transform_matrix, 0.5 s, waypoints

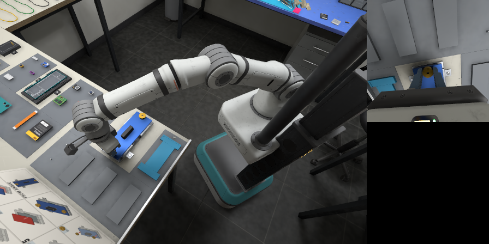R 130 720 39, 0 0 -100, 91 41 0, 27. Base. Camera -217 654 700, 44 -30 -85, -46 -88 7
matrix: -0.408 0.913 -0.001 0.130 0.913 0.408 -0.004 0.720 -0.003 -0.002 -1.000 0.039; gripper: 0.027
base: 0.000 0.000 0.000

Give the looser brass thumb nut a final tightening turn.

matrix: -0.456 0.890 0.000 0.130 0.890 0.456 0.000 0.720 0.000 0.000 -1.000 0.041; gripper: 0.039
